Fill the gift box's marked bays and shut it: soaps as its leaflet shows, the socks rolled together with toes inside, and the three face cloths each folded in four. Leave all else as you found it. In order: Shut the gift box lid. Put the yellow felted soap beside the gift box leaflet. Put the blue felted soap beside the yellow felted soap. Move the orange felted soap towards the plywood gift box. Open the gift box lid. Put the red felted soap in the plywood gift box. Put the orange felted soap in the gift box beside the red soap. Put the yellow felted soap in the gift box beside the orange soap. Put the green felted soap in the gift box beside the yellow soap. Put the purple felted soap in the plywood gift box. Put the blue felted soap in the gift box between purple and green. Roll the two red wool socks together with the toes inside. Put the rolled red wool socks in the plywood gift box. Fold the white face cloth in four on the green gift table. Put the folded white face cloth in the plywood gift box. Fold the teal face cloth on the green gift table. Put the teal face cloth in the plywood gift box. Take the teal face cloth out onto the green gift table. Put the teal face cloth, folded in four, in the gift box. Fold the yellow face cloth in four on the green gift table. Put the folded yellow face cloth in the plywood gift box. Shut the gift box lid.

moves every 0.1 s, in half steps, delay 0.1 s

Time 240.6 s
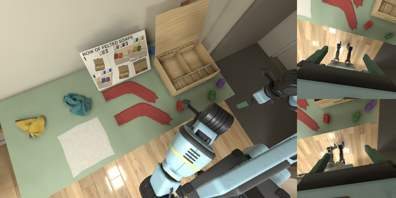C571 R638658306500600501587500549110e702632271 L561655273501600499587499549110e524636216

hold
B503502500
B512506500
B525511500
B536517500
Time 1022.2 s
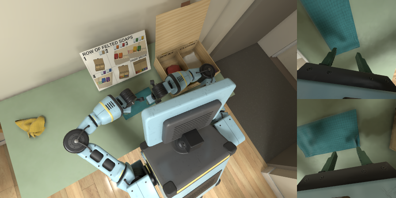C571 R533742328491599505585505553060e607695359 L492742312493600495499495400060e444672259

R481500486502500499500 L508504529495530493500
R482502488502500499500 L510504528495530493500
R480504489 L510504528497528493500
R480504489502500499500 L510502528497528493500
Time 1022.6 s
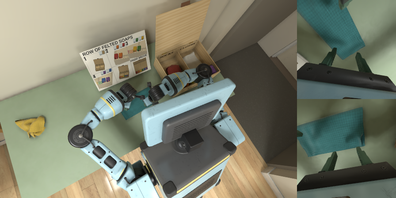C571 R528743325492599506584504554060e602693357 L494742319498600492474492404060e447674264

R482504488501500497500 L510504528496530495500
R480506489 L512504528498530494500
R481508491 L512506528500528494500
R483508490502500499500 L512508528502528495500
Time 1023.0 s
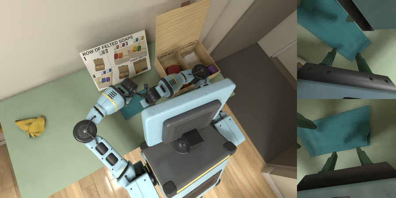C571 R524744323493600507584502554060e596694356 L496743325500599490455491411060e450677269

R483510490 L512512528503530497500
R482510488 L512516528503530497500
R481510491499500498500 L513516527502530495500
R482512493 L515518524504530494500
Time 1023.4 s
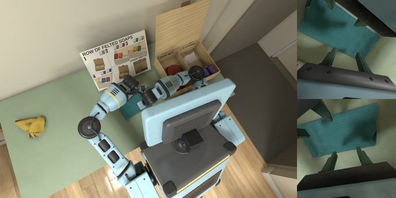C571 R520746320494600507584501554060e591695354 L499746332502600491434495425060e453680274

R484512494 L513520525504528494500
R484512492 L513520525502528495500
R487510495502500499500 L510516520501522497500
R490508498 L508512514501516497500
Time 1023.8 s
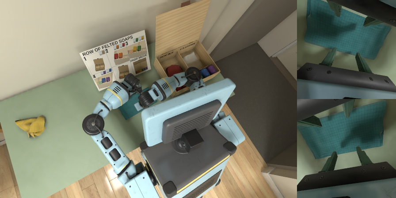C571 R516749319495600507584501554060e587696353 L502750337504600492419499442060e456684277

hold
hold
hold
hold
R500512500 L501512502
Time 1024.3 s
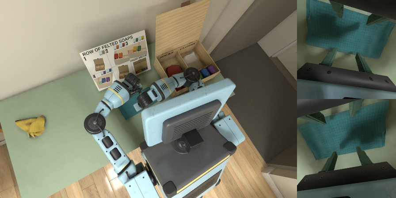C571 R515750318495600508584500554060e585696352 L503752338505600492416500446060e458686279

R501524497497500499500 L502524504
R502528499 L502530504
R500526500 L502526504
R500520500e500504500 L503520501
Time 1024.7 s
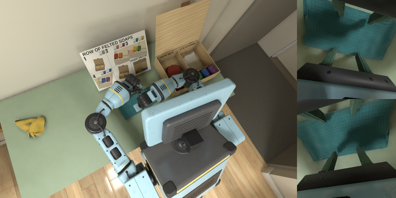C571 R515754318495600507584500554060e585699352 L503756339505600492416500446060e458688279

R500514500 L501512502e503496501
R500510500 L500510500e503496503
R500508500 L500508500e500502500
R500508500
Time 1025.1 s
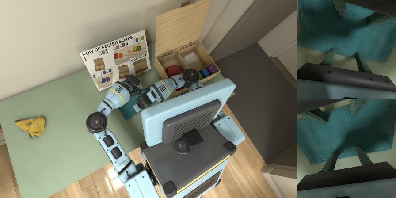C571 R515757318495600507584500554060e585700352 L503759339505600493416500446060e459689280

hold
hold
L500504500
L500506500
hold
L500506500500500500500
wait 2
R500508500500498500497 L500506500500500500497
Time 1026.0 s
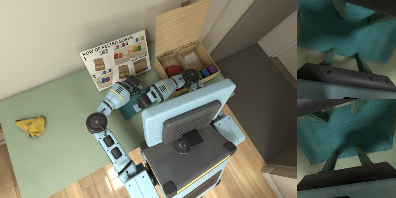C571 R515757318495600507584500554060e585700352 L504759339505600493416500445060e459689280

R500508500500498500508
R500508500502500499497 L498506501498500501497
hold
R502508499500500500497 L497506499500500500497
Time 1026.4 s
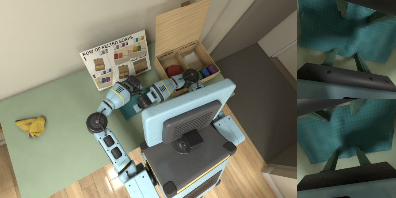C571 R515757318495600507584500554055e585700352 L504759339504600493416500446054e459689280

hold
R501508502499500498497 L500506500498500501497
hold
R501508502500500500497 L498506501499500498497
